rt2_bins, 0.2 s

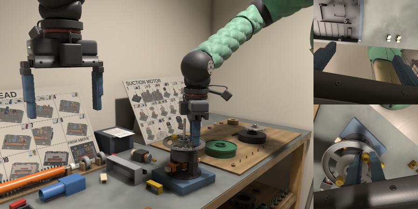R 487 34 962, 0 -1 -100, -83 55 0, 17. L 457 408 1106, 0 0 -100, 0 -100 0, 110. Base. Camera -29 580 1204, 77 -61 -18, -62 -79 1

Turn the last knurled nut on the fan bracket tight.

0 128 128 128 128 127 47 255 128 128 128 128 128 128 0 128 128 128
